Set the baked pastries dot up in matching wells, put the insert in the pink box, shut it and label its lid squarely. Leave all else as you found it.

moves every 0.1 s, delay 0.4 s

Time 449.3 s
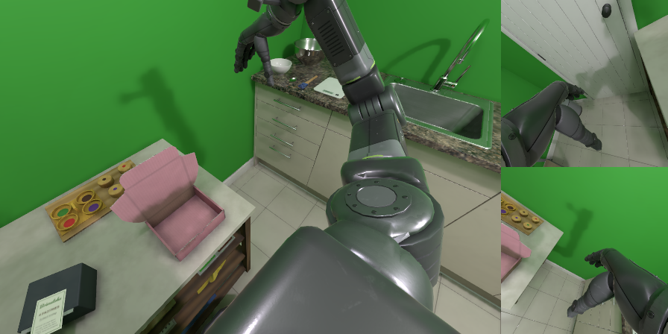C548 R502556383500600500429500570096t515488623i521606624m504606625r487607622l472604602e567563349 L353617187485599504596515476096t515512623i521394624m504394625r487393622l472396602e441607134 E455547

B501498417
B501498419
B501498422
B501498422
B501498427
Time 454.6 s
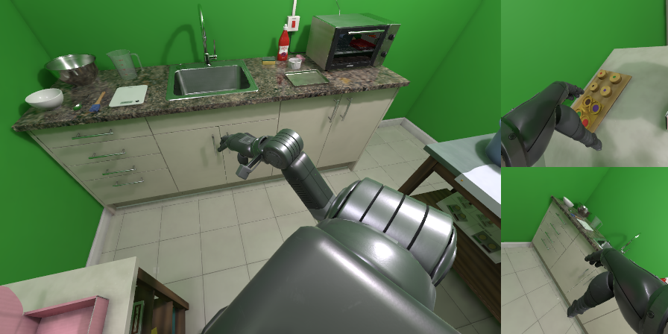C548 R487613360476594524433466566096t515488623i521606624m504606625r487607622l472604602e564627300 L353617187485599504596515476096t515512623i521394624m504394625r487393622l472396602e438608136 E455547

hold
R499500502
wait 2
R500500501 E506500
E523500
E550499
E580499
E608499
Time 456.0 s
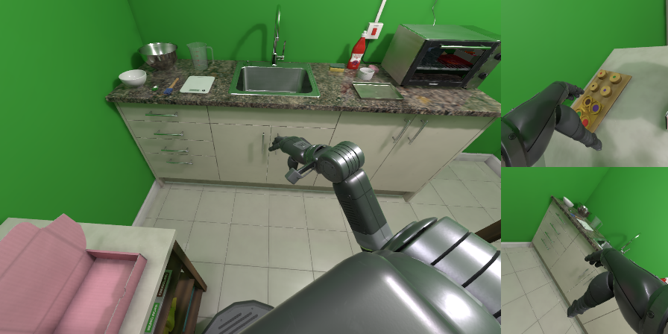C547 R544613353488594532468466588096t515488623i521606624m504606625r487607622l472604602e588627265 L348617255488599510576515437096t515512623i521394624m504394625r487393622l472396602e403608172 E480547

E642498
E622499
E596499
E564499
hold
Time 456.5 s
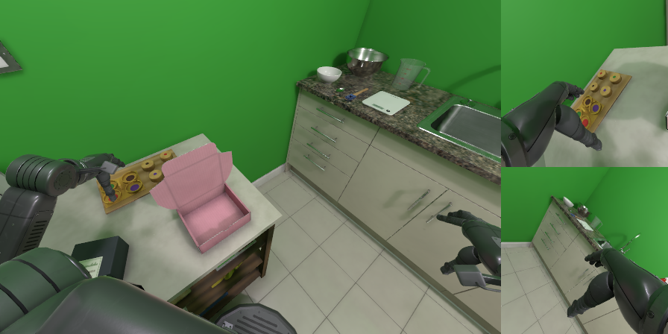C547 R621613278517594530545466582096t515488623i521606624m504606625r487607622l472604602e584627187 L418617360500599515503515401096t515512623i521394624m504394625r487393622l472396602e392608265 E529547

hold
hold
hold
hold
hold
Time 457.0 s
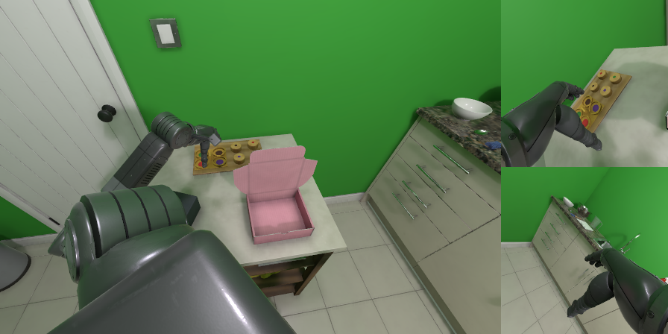C547 R629614233526594522571466561096t515488623i521606624m504606625r487607622l472604602e563627161 L468617381505599514469515406096t515512623i521394624m504394625r487393622l472396602e410608300 E549546

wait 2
Li501500500r500507501l500501501
Li502500500m501500500r500533498l502518507
Li502500500m502500500r502561474l505549500
Lr502554453l507562474
Lr504529452l505542454
Lr502507474l503514462
Lr500501492l501500481
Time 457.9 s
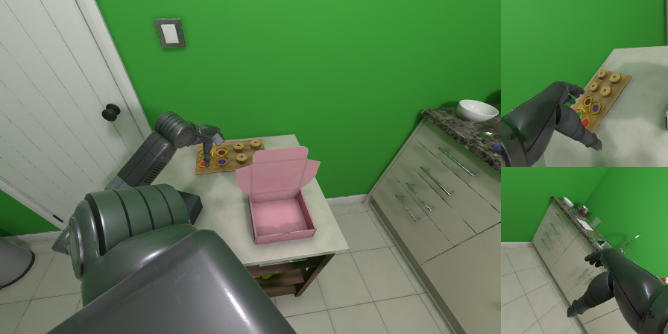C547 R629614233526594522571466561096t515488623i521606624m504606625r487607622l472604602e563627161 L469617381505599514468515406096t515512623i523395624m505394625r486431617l473419609e411608300 E549546

Lr500500495l501500493
L503501505t500495501i501508501m500505500
L506506514499500501500t500490501i501514501m500511500
L510511526498499501500t500489501i500512500m500512500
L513516538497499501500t500494500i500505500m500510500
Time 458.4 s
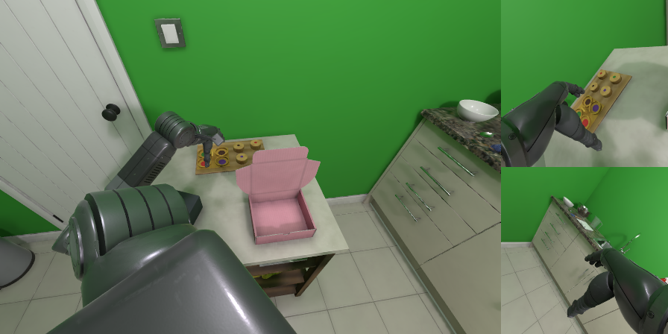C547 R629614233526594522571466561096t515488623i521606624m504606625r487607622l472604602e563627161 L469617381505599514468515406096t515512623i523394624m506394625r490460570l479461561e411608300 E549546

L515519546496498501500t500494500i500502500
L517521550496498501500t500494501i500503501r500500499
L517521550497498501500t500498500i500501500
L517521549497499501500t500499500
L517521549497499501500
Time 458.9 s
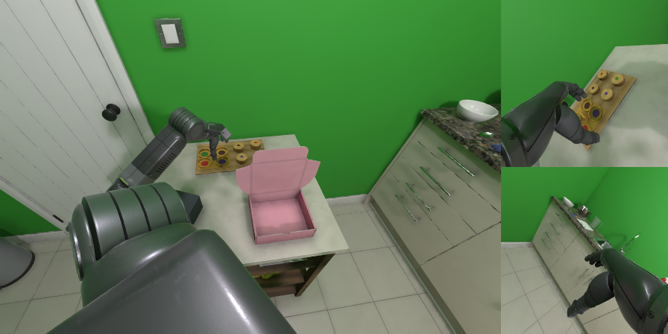C547 R630614233526594522571466561096t515488623i521606624m504606625r487607622l472604602e563627161 L473624395504599510469510405077t515500624i524408625m506408625r490460567l479461560e415605313 E549546

L517521549497498501500
L517522547497498501500
L516525543498499501500
L513527532499499501500
L508526517
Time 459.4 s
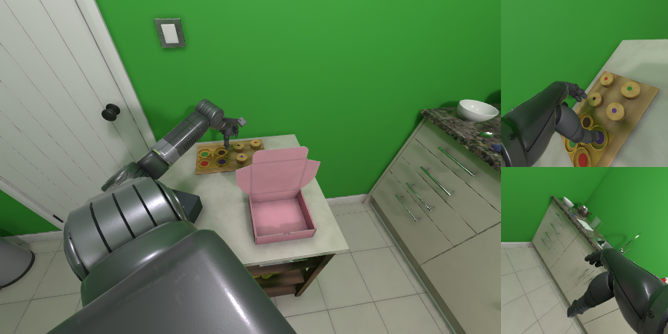C547 R629614233526594522571466561096t515488623i521606624m504606625r487607622l472604602e563627160 L481635420501600503472503404073t515497625i524409625m506409625r490460566l479461560e429600332 E549546

L504520506
hold
L501502499
hold
hold
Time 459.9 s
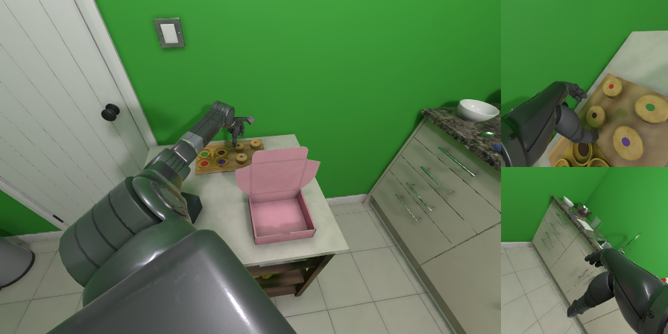C547 R629614232526594522571466561096t515488623i521606624m504606625r487607622l472604602e563627160 L486648434500600499474499404072t515497625i524409625m506409625r490460566l479461560e445600340 E549546

hold
hold
hold
L501498498
hold
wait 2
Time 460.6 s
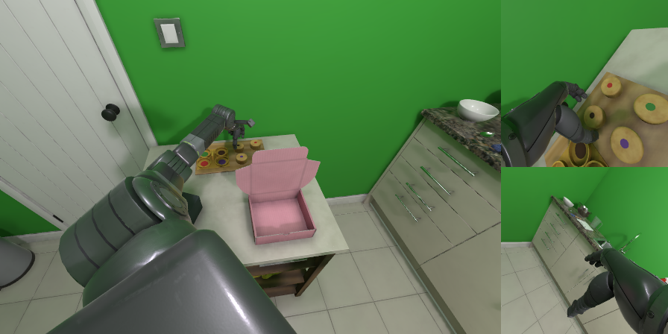C547 R629614233526594522571466561096t515488623i521606624m504606625r487607622l472604602e563627160 L486649434500600500474500404072t515497625i524409625m506409625r490460566l479461560e445600340 E549546

L500508499500495500500t500496500i500505500m500505500
L499517498500490500500
L500520498499492500500t500496500i500505500m500505500
L500514499t500496500i500505500m500505500
L501507500t500496500i500505500m501505500
Lt500496500i500505500m501505500
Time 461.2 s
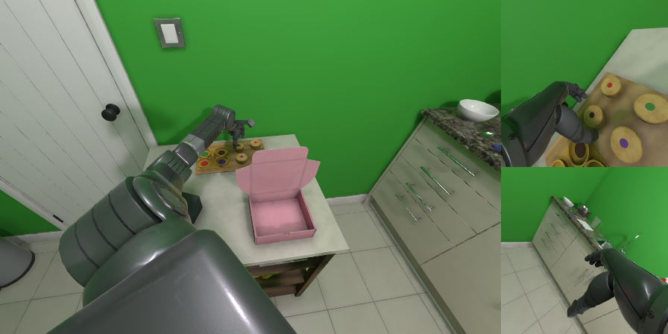C547 R629614233526594522571466561096t515488623i521606624m504606625r487607622l472604602e563627160 L486651433500600500478500402068t515495625i524412625m506412625r490460566l479461560e446602339 E549546

Lt500496500i500505500m500505500
Lt500496500i500505500m500505500
Lt500496500i500505500m500505500
Lt500496500i500505500m500505500
Lt500501500i500505500m500505500
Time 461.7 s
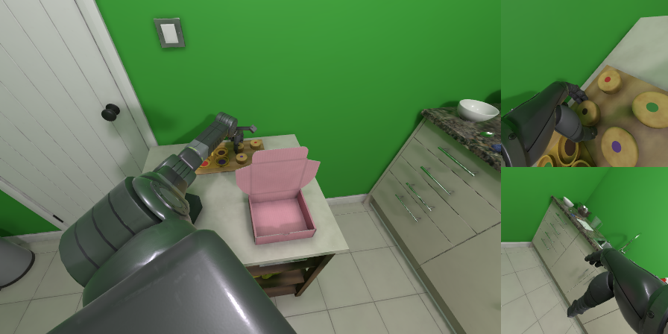C547 R629614233526594522571466561096t515488623i521606624m504606625r487607622l472604602e563627160 L486657433500600499483499401055t515489625i524420625m507419625r490460566l479461560e448603339 E549546

Lt500498500i500501500m500501500
Lt500495499r500499498l500499498
L501497499t500493499i500501499m500501499r500500497l500500497
L501487499r500500497
L498476499i499504500m500503499r500500497l500500498
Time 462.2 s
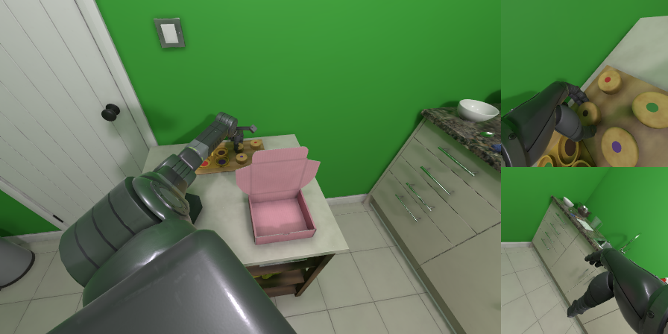C547 R629614233526594522571466561096t515488623i521606624m504606625r487607622l472604602e563627160 L486657433500600499483499401047t515488625i524426626m506426626r490460566l479461560e448603339 E549546

L485471494
L470475488r500499498l500499499
L458484484
L455495484500500500500
L467507488
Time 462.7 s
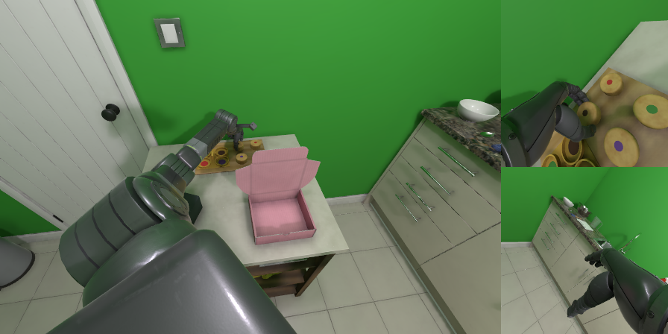C547 R629614233526594522571466561096t515488623i521606624m504606625r487607622l472604602e563627160 L485651433500600500483500401045t515485624i524425625m507425625r490460562l479461556e443602338 E549546

L483514493
L495511497
hold
L501499500
hold
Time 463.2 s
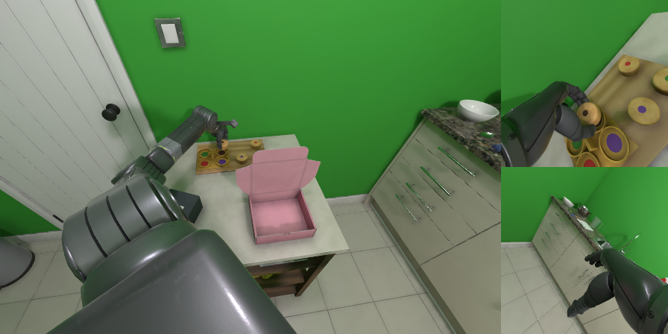C547 R630613233526594522571465561096t515488623i521606624m504606625r487607622l472604602e563627160 L467648427500600500483500401044t515485624i523426626m506426625r490459561l478460556e429600332 E549546

hold
L502505502t501495500m500503500l500500499
L503510503
L503512502
L501510501
L501506500
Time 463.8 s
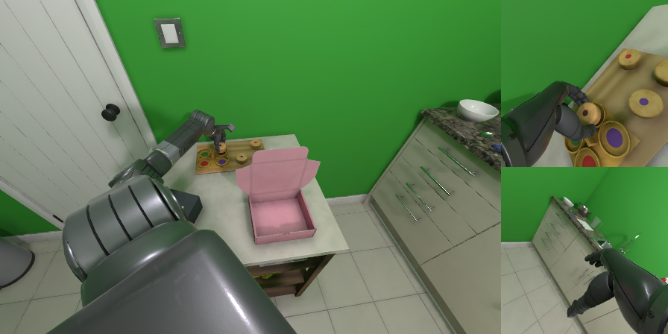C547 R629614233526594522571466561096t515488623i521606624m504606625r487607622l472604602e563627160 L466650426500600500483500401043t515484624i523426626m507426625r490459561l478460555e429600332 E549546

hold
hold
hold
Lt500498500i500501500m500501500
L501497500t500501500i500499500m500499500
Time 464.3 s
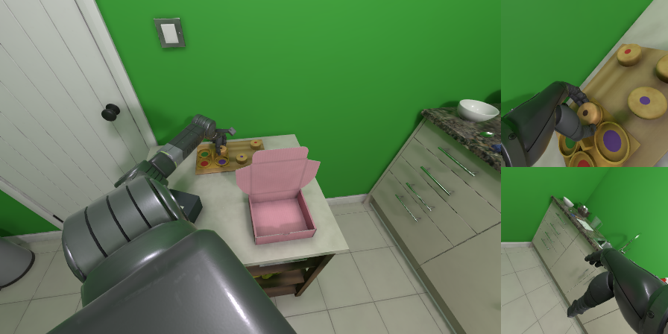C547 R629614233526594522571466561096t515488623i521606624m504606625r487607622l472604602e563627160 L466655427500600499483499401042t516484624i523426626m507427625r490459561l478460555e431602332 E549546

hold
L501495500t500502500i500498500m500498500
L503487500t500502500i500497500m500498500
L507479501t500503500i500497500m500497500
L520480505t500508500i500490500m500490500r500500502l500500502
L534488509t500513500i500486500m500486500
L543496511t500509500m500488500l500500503
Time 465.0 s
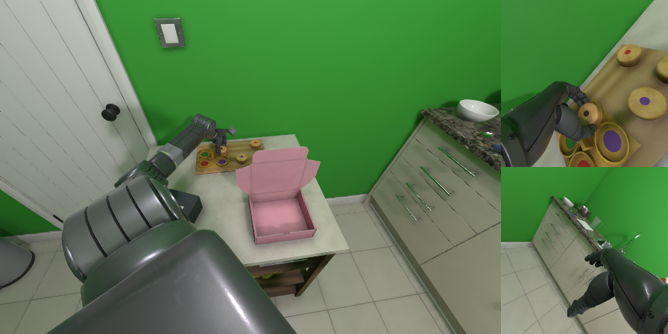C547 R629614233526594522571466561096t515488623i521606624m504606625r487607622l472604602e563627160 L466654427500600500483500401045t516485624i523425626m507425626r490459561l478460555e430601332 E549546

L545499512r500500502
L544500512
L544500512r500500502l501500501
L543500511r500500502
L542499511501499500500
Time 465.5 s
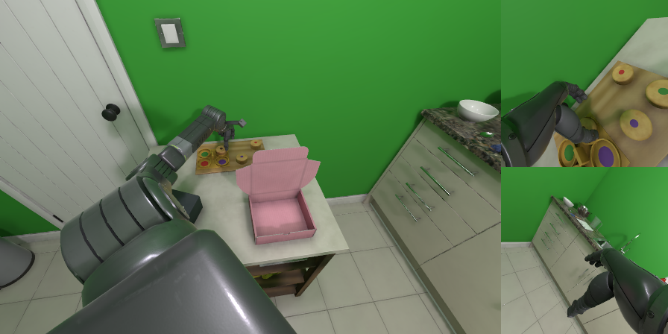C547 R629614233526594522571466561096t515488623i521606624m504606625r487607622l472604602e563627160 L480648431500600499483499401072t515497624i523410626m507410626r490459563l478460557e442601338 E549546

L536499509l500501501
L526499506501500500500
L514499503
hold
hold
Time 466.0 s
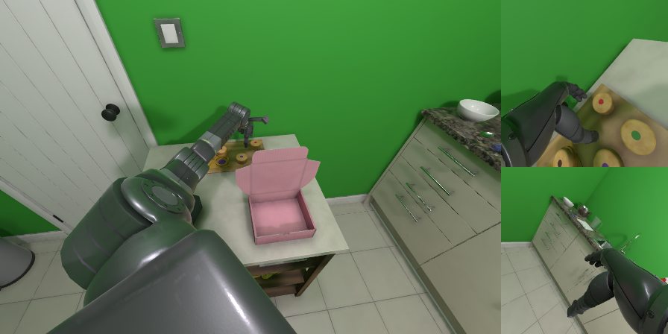C547 R629614233526594522571466561096t515488623i521606624m504606625r487607622l472604602e563627160 L502648437500600499484499401073t515498624i523409626m507409626r490459566l479460559e462599344 E549546

hold
hold
hold
L499499499
hold
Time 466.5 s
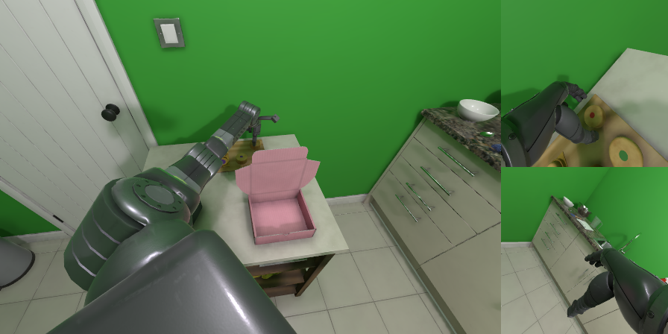C547 R629614233526594522571466561096t515488623i521606624m504606625r487607622l472604602e563627160 L507648439500600500483500401073t515498624i523409626m507409626r490459566l479461559e466599345 E549546

hold
hold
L500508499t500497500i500501500m500503500
L500517499t500495500i500503500m500505500
L501520498t500495500
L501515499t500495500i500503500m500505500
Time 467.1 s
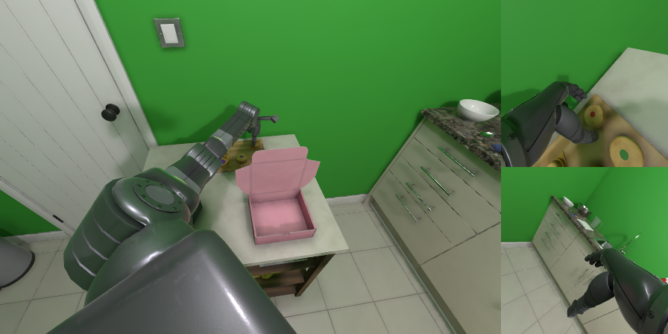C547 R629614233526594522571466561096t515488623i521606624m504606625r487607622l472604602e563627160 L506649438500600500483500401073t515498624i523409626m507409626r490459566l479461559e465599345 E549546

L500508499t500495500i500503500m500505500
Lt500495500i500503500m500505500
Lt499496500i500503500m500505500
Lt499496500i500503500m500506500
Lt500496500i500503500m500506500
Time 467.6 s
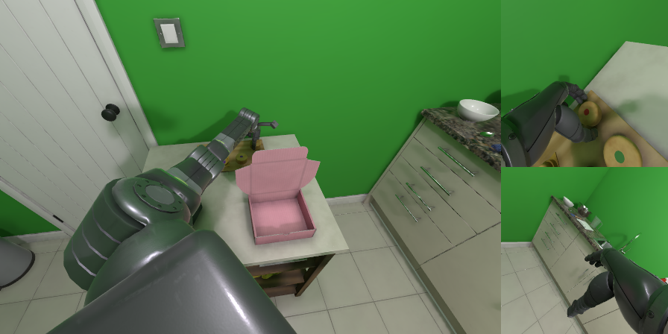C547 R629614233526594522571466561096t515488623i521606624m504606625r487607622l472604602e563627160 L506656438500600500483500401062t516492624i523413626m507415626r490459566l479461559e468600344 E549546

Lt500496500i500504500m500506500
Lt500496500i500504500m500506500
Lt500501500i500504500m500501499
Li500505500
L500497499i500505500
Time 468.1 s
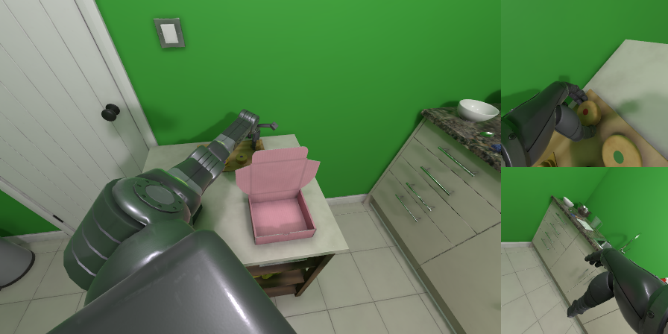C547 R629614233526594522571466561096t515488623i521606624m504606625r487607622l472604602e563627160 L506657438500600500483500401050t515485624i523417626m507424626r490459566l479461559e467600344 E549546

L500487499i500506500
L498477499i500506500
L487472493t500497500i500502499m500501500
L473475485t500494500i500501500m500503500r500500498l500499498
L461484479i500500499r500500497
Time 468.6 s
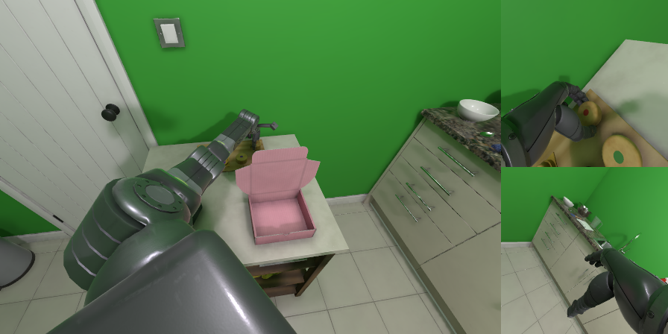C547 R629614233526594522571466561096t515488623i521606624m504606625r487607622l472604602e563627160 L506656438500600500483500401047t515487624i523424626m507425625r490459566l479461559e467600344 E549546

L454493475t500496500i500505500m500504500r500500501l500500501
L451499473t500495500m500505500
L451499473t500495500
L451499474t500495500i500504500m500505500
L451499474t500495500i500505500m500505500
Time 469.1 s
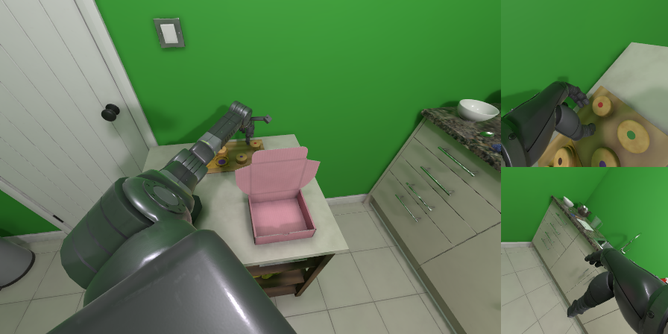C547 R629614233526594522571466561096t515488623i521606624m504606625r487607622l472604602e563627160 L494645432500600501483501401038t515481624i523429625m507428625r490459564l478460558e447602339 E549546

L452499474t500495500m500505500
L452499474t500495500i500505500m500505500
L453500474t500495500i500505500m500505500
L457502477t500495500i500505500m500505500
L470508484t500495500i500505500m500505500
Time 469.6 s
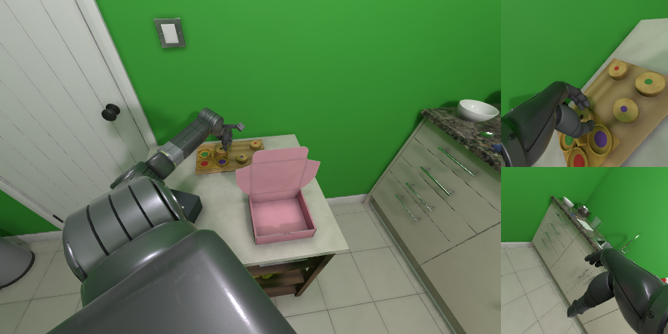C547 R629614233526594522571466561096t515488623i521606624m504606625r487607622l472604602e563627160 L469645419500600501483501401024t515475625i523436625m506435625r490459566l478461560e422601326 E549546

L485514491t500495500i500505500m500505500
L496512497t500495500i500505500m500505500
L500505500t500495500i500505500m500505500
Lt500495500i500504500m500504500
Lt500495500
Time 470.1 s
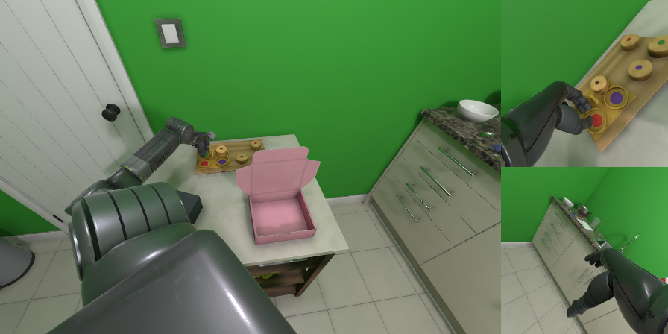C547 R630613233526594522571465561096t515488623i521606624m504606625r487607622l472604602e563627161 L449648409500600501483501401009t515467625i523443626m506443625r490459566l478461560e412602313 E549546

Lt500497500
Lt500495498i500503499m500503499r500500498l501500498
Lr500500497l501500497
L503499500
Lt500496499i499502499r500500497l500500498
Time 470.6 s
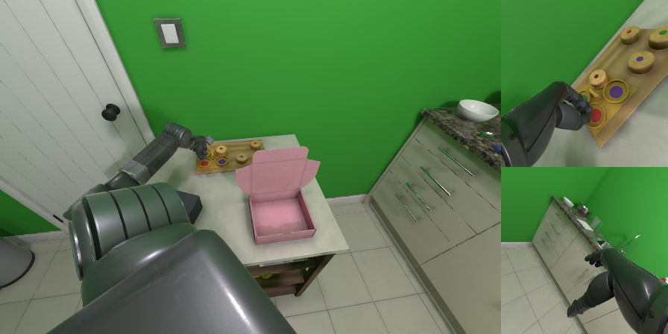C547 R629613233526594522571466561096t515488623i521606624m504606625r487607622l472604602e563627160 L448650408500600500483500401000t515460625i524449626m507449625r490459566l478461560e412602313 E549546

Ll500499498
Lr499499498
hold
hold
L504492502t500500499i500498500m500498500
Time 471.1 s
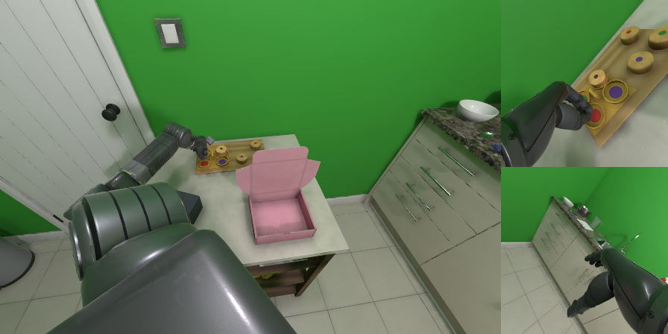C547 R629614233526594522571466561096t515488623i521606624m504606625r487607622l472604602e563627160 L448650408500600500483500401000t515459624i524450625m507450625r490459562l479460556e412602313 E549546

L508487503t499515502i502484503m500487502r500500502l500500501
L517489508500501500500t500530501i501471502m501471502l500500502
L524496512t500535500i500465500m499464500r500500502l500500503e508494519
L529499515500502500500i499476498r500500502l500500502e512495522
L531499515i499487498m499486498r500500502
L531499515500502500500l500501501
L530500515r500501501
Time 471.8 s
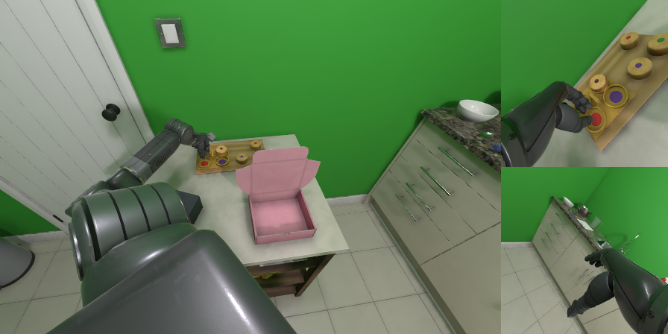C547 R630614233526594522571466561096t515488623i521606624m504606625r487607622l472604602e563627161 L453647410500600500483500402035t515479626i525429628m507430627r490459563l478460557e414601318 E549546

L531500515500501500500r500501501l501501501
L531499515500501500500
L531499515501502500500
L531500514
L531500514500502500500
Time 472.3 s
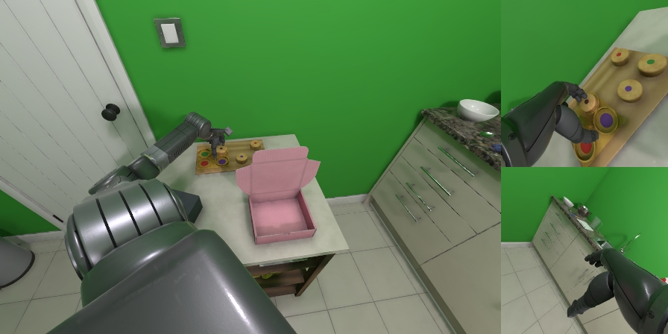C547 R629613233526594522571466561096t515488623i521606624m504606625r487607622l472604602e563627160 L468647418500600499480499402072t515497624i524410626m506409625r490459565l478461559e424600328 E549546

L531500515
L531500515500501500500
L531500515501501500500
L531500514501502500500
L531500514
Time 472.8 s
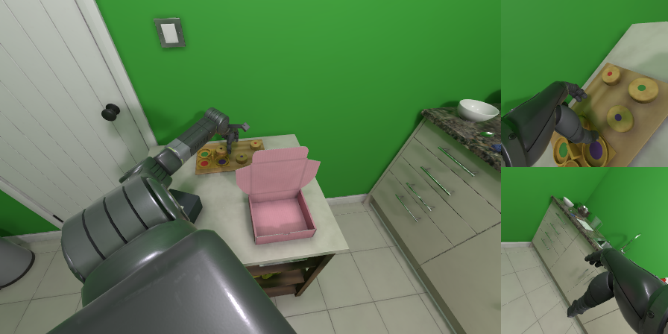C547 R629613233526594522571466561096t515488623i521606624m504606625r487607622l472604602e563627160 L483647426500600499477499403072t515497624i524410626m506409625r490460566l479461560e438601337 E549546

L529499514501501500500
L528499513501501500500
L521499510500501500500
L516499507500501500500
L508499504
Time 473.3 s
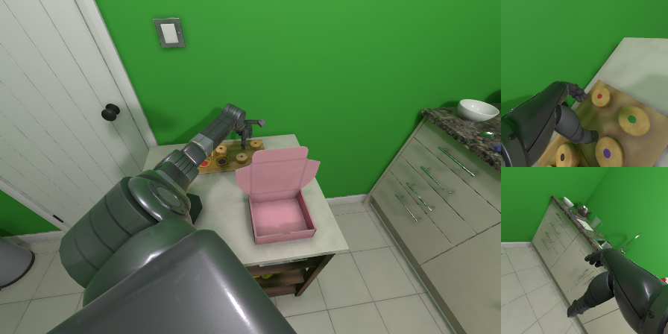C547 R629613233526594522571466561096t515488623i521606624m504606625r487607622l472604602e563627160 L498648433500600499475499403072t515497624i524410626m506409625r490460566l479461560e455600343 E549546

L503499501
hold
hold
hold
hold
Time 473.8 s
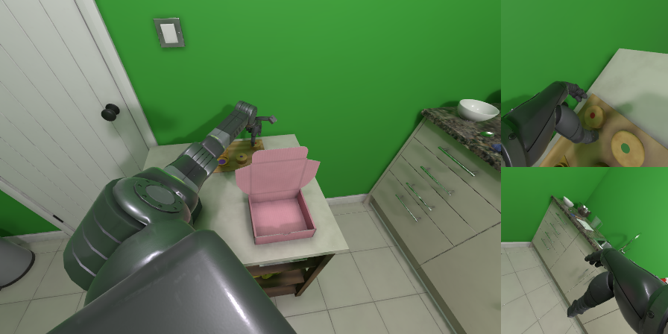C547 R629614233526594522571466561096t515488623i521606624m504606625r487607622l472604602e563627160 L506648438500600499473499404072t515497624i524410626m506409625r490460566l479461560e463598345 E549546

L499498499
hold
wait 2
L500509498t500495500i500504500m500505500
L500518497501500500500
L500521497t500495500m500505500
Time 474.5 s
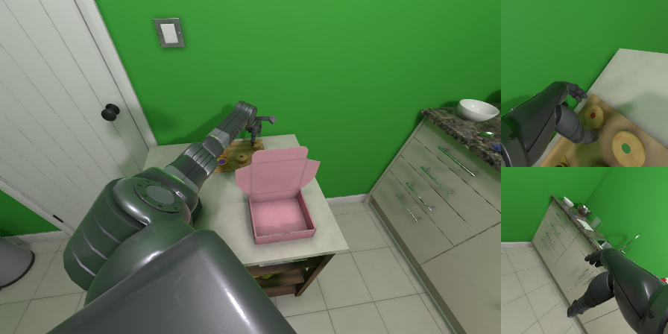C547 R629613233526594522571466561096t515488623i521606624m504606625r487607622l472604602e563627160 L506648438500600500473500404072t515497624i524410626m506409625r490460566l479461560e463598345 E549546

L500516499t500496500i500504500m500505500
L501508499t500496500i500504500m500505500
L501502499t500496500i500504500m500505500
Lt500496500i500504500m500505500
Lt500496500i500505500m500505500
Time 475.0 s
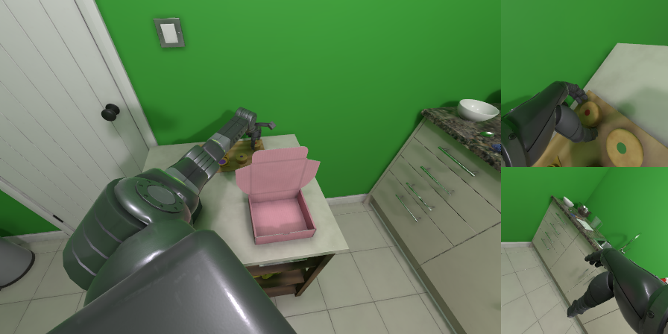C547 R629613233526594522571466561096t515488623i521606624m504606625r487607622l472604602e563627160 L506656437500600500473500404062t515492624i524414626m506415625r490460566l479461560e464600344 E549546

Lt500496500i500505500m500505500
Lt500496500i500505500m500505500
Lt500496500i500506500m500501500
Lt500501500i500506500
Lt500497499i500502499m500502499
